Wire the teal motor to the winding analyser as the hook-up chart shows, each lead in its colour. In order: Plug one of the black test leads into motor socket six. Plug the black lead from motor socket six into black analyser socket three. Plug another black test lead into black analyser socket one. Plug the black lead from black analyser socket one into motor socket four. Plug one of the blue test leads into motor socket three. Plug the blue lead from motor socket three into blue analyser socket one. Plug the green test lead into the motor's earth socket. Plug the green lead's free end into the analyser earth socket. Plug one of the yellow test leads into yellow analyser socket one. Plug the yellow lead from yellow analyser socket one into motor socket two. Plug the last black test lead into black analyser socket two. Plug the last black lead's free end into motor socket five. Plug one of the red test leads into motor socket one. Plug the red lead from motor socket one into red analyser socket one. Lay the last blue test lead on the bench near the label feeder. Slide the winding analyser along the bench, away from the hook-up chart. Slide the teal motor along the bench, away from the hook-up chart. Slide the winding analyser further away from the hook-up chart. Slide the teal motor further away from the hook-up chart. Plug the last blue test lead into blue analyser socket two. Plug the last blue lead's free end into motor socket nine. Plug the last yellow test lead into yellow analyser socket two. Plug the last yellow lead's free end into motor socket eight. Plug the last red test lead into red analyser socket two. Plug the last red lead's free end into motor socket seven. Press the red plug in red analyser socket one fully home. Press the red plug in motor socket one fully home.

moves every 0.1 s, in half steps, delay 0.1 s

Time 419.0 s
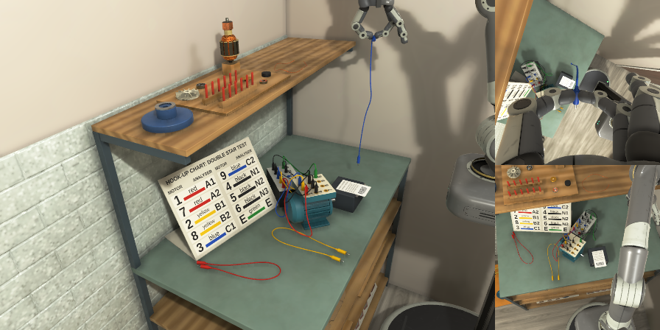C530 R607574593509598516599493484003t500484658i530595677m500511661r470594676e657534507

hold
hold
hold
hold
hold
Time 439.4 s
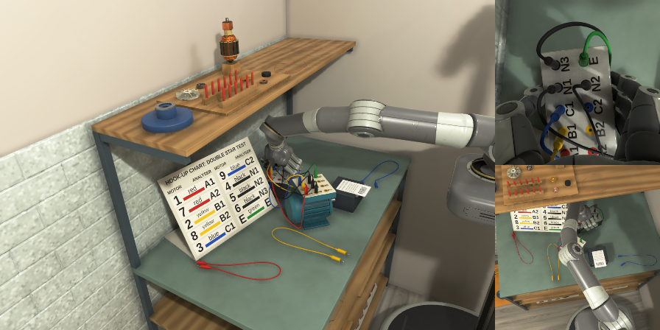C530 R525711605513591539588508453106t500436675i530559678m500565678r470569677e582615513

R503496527501518501500
R503496533501520501500
R505494538503520503500
R508494544504520502500
R509494549504518502500
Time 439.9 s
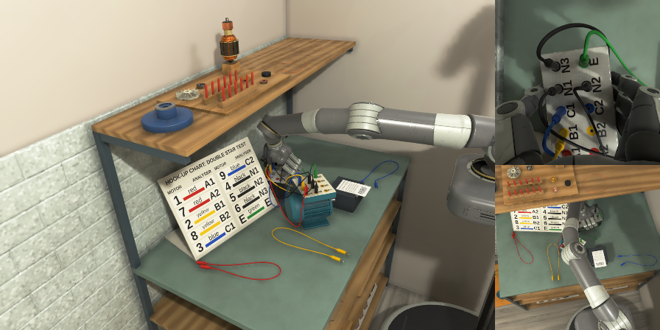C530 R525711607516592537583508445106t500436675i530560678m500566677r470571677e582620518

R512494551504516502500
R513496550503516500500
R514496544503512500500
R514496539506510500500
R514496536
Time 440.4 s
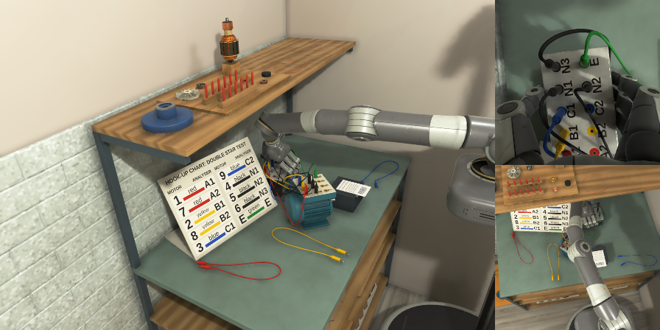C530 R525711612519592535578507437106t500437675i530561678m500566677r470571677e584624525

hold
hold
R510496526
hold
hold
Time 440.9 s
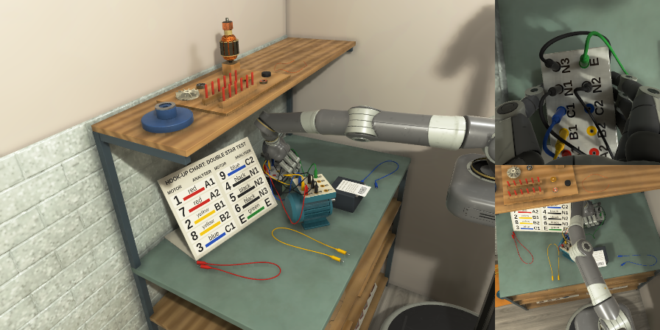C530 R525711613520592535576508436106t500437675i530560678m500566677r470571677e584625527

hold
hold
hold
hold
hold
